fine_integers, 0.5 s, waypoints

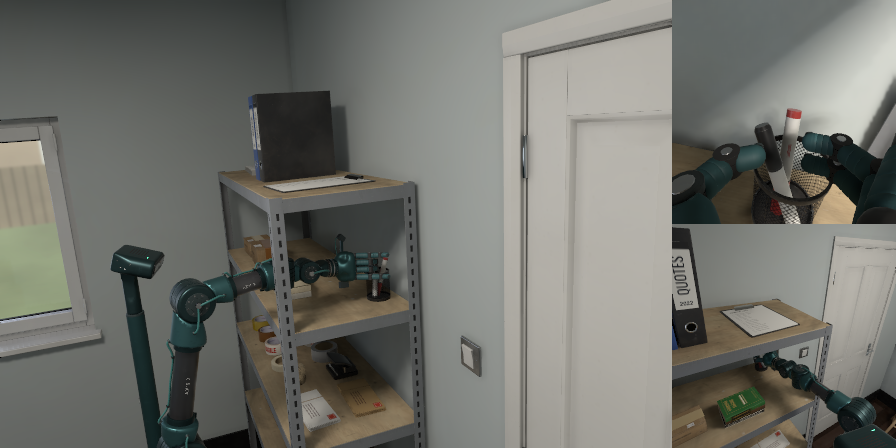R 701 120 1417, 99 14 -11, 15 -98 15, 30, tips 0 -25 128, 35 102 130, 12 23 131, -12 23 131, -35 103 129. Camera 67 -1363 1884, 32 93 -20, 94 -34 -7
70113,12031,141689,23015,3396,20931,2994,0,-2541,12840,3455,10192,12986,1152,2287,13117,-1152,2261,13095,-3454,10278,12896

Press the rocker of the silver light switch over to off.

64438,12227,145330,22801,3633,21607,2984,0,-2591,12817,3455,10287,12973,1151,2223,13109,-1151,2236,13085,-3454,10222,12926
